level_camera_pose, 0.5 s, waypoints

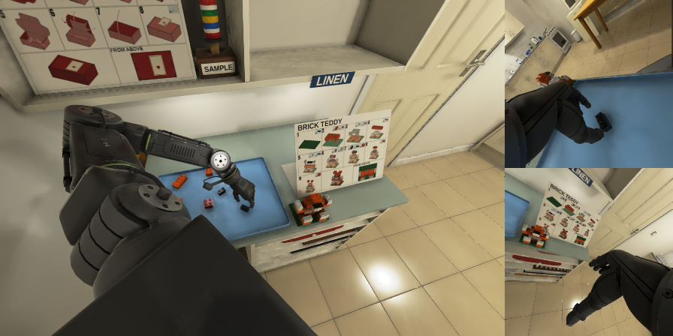R 380 247 -23, 0 100 0, 34 0 94, 81, tips 13 -10 103, 18 89 104, 3 90 105, -11 90 102, -24 88 86. L -30 558 316, 0 100 0, -89 0 45, 27, tips 12 -12 104, 13 -67 105, 6 -36 62, -8 -34 55, -18 -32 50. Base. Head 43 49. Camera 613, 0 75 66, 100 0 0
R595562244500600500534500594081t500500500i500500500m500500500r500500500l500500500 L493639329500600500411500545027t500500500i500500500m500500500r500500500l500500500 B500500500 E500500

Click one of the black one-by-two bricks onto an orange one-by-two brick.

R595562244500600500535500594081 L493647329500600500411500545027 B500501500 E499500
